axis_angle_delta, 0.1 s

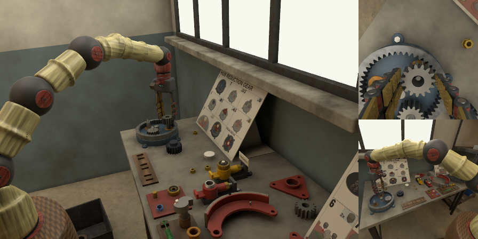R 787 240 903, -1 0 -100, 33 -94 0, 57. Camera 21 -829 1432, 57 73 -39, 76 -64 -8

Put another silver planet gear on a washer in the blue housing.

position: 0.0 0.0 -0.5; gripper: 4.7
